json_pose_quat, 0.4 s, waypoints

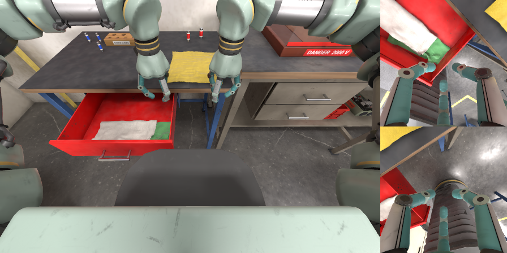R 461 -104 865, 0 0 -100, -84 -54 0, 40, tips 0 -28 147, 24 14 147, -24 14 147. L 460 106 865, 0 0 -100, 93 -36 0, 39, tips 0 28 147, 24 -14 147, -24 -14 147. Base. Head 0 55. Camera 98 0 1185, 57 0 -82, 0 -100 0
{"right": {"position": [0.461, -0.104, 0.865], "rotation": [0.000, 0.879, -0.477, 0.001], "gripper": 0.040, "thumb": [0.000, -0.028, 0.147], "index": [0.024, 0.014, 0.147], "middle": [-0.024, 0.014, 0.147]}, "left": {"position": [0.460, 0.106, 0.865], "rotation": [0.002, 0.826, 0.564, -0.001], "gripper": 0.039, "thumb": [0.000, 0.028, 0.147], "index": [0.024, -0.014, 0.147], "middle": [-0.024, -0.014, 0.147]}, "base": [0.000, 0.000, 0.000], "head": [-0.002, 0.961]}

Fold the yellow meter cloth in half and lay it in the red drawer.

{"right": {"position": [0.515, -0.106, 0.884], "rotation": [0.000, 0.971, -0.239, 0.003]}, "left": {"position": [0.515, 0.096, 0.883], "rotation": [0.003, 0.841, 0.541, 0.000]}}
